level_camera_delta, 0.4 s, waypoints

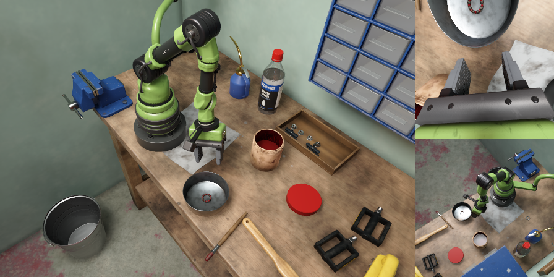R 6 712 567, 7 95 -31, -95 15 25, 52. Camera 795, 0 74 67, 100 0 0

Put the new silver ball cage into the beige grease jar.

R512515564528551499500
